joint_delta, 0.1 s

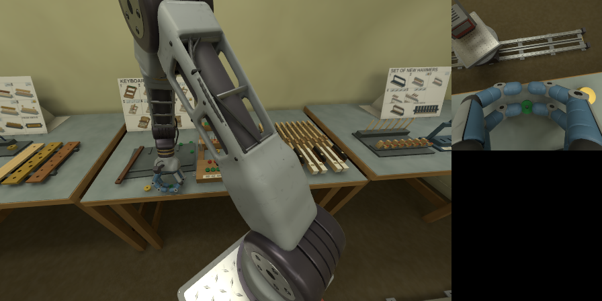R joints -7 39 114 24 50 -65, 701 131 6, -36 27 -89, 61 79 -1, 7, tips 18 -14 129, 18 9 128, -18 16 129, -18 -16 129. Torso joints 385. Base. Head -35 43. Camera 289 142 542, 60 -42 -68, -58 -82 0

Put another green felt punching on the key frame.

R500494500498507503499t500499500i500500500m500495499r500504499 B500500500
